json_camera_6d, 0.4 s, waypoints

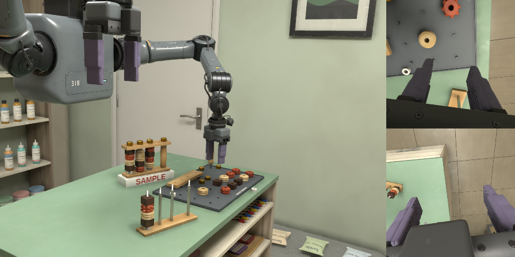R -141 -94 669, -4 98 20, -43 17 -89, 94. L 84 114 1408, -4 98 20, 66 18 -73, 51. Base. Camera 563, 4 -98 -20
{"right": {"position": [-0.141, -0.094, 0.669], "rotation": [0.902, 0.120, -0.415, -0.430, 0.167, -0.887], "gripper": 0.094}, "left": {"position": [0.084, 0.114, 1.408], "rotation": [0.752, -0.104, 0.651, 0.658, 0.178, -0.731], "gripper": 0.051}, "base": [0.000, 0.000, 0.000]}

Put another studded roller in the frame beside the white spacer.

{"right": {"position": [-0.141, -0.094, 0.669], "rotation": [0.902, 0.121, -0.415, -0.430, 0.166, -0.887], "gripper": 0.094}, "left": {"position": [0.128, 0.153, 1.472], "rotation": [0.751, -0.108, 0.651, 0.659, 0.178, -0.731], "gripper": 0.051}, "base": [0.000, 0.000, 0.000]}
